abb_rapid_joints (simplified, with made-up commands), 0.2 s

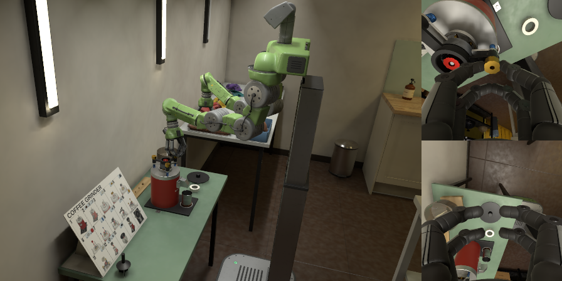R joints 28 -6 66 54 118 150 -102, 471 -406 1050, 0 0 -100, -98 -21 0, 20, tips 19 -18 131, 18 18 130, -18 18 130, -18 -18 130. L joints -25 15 58 20 124 140 -153, 498 16 993, -23 14 -96, -55 -83 1, 17, tips 21 16 145, 18 -16 146, -18 -4 142, -18 5 142. Torso joints 848. Base. Camera -53 1595 1811, 21 -89 -40, -96 -26 7
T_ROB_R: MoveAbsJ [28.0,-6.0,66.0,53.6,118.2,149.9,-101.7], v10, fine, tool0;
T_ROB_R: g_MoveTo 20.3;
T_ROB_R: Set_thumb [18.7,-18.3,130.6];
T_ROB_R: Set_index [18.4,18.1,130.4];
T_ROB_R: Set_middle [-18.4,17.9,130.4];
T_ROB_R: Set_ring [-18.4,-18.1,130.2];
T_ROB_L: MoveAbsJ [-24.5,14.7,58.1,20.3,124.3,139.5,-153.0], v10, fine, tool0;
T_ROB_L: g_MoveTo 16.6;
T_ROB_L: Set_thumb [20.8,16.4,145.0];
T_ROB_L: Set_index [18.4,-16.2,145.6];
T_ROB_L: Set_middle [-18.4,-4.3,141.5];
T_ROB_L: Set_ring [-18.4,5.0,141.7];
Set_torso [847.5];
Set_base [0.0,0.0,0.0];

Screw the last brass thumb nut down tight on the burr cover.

T_ROB_R: g_MoveTo 20.1;
T_ROB_R: Set_thumb [18.7,-18.4,130.6];
T_ROB_R: Set_index [18.4,18.2,130.3];
T_ROB_R: Set_middle [-18.4,18.2,130.0];
T_ROB_R: Set_ring [-18.4,-18.2,130.1];
T_ROB_L: MoveAbsJ [-24.6,14.5,59.8,19.4,123.4,140.5,-154.2], v40, fine, tool0;
T_ROB_L: g_MoveTo 15.6;
T_ROB_L: Set_thumb [20.8,17.4,145.0];
T_ROB_L: Set_index [18.4,-17.2,145.6];
T_ROB_L: Set_middle [-18.4,-5.3,141.5];
T_ROB_L: Set_ring [-18.4,6.0,141.7];
Set_base [-0.1,-0.1,0.0];
